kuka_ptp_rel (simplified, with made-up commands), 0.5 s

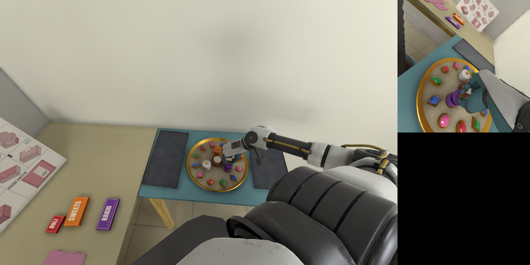R joints -27 62 105 88 -43 -54, 303 -399 846, 0 0 -100, 65 76 1, 0, tips 15 36 124, 16 57 125, 6 45 63, -10 43 56, -22 42 51. Torso joints 449. Base. Head -36 50. Camera 52 -51 1547, 52 -37 -77, -58 -81 0

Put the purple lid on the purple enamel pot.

PTP_REL {A1 1.12, A2 -1.65, A3 -0.58, A4 -1.73, A5 -1.60, A6 0.18}
GRIP(0.0)
